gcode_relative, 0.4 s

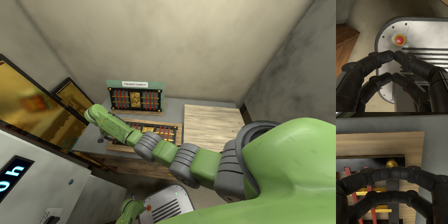R 541 159 827, 0 0 -100, 49 87 0, 0, tips 18 -6 130, 18 4 131, -18 4 130, -18 -5 130. L 159 158 492, 0 0 -100, 0 -100 0, 0, tips 18 9 146, 18 -4 146, -18 -6 146, -18 7 146. Base. Head -22 50. Camera 103 -27 1497, 59 -24 -77, -38 -92 0

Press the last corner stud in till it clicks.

T1 G91 G1 X-1.7 Y-5.0 Z36.4 A0.1 B0.0 C-3.8 S10.8
T1 M100 (thumb) 0.4 -14.4 6.1
T1 M100 (index) 0.0 20.7 9.6
T1 M100 (middle) 0.0 20.4 9.7
T1 M100 (ring) 0.0 -20.0 9.6
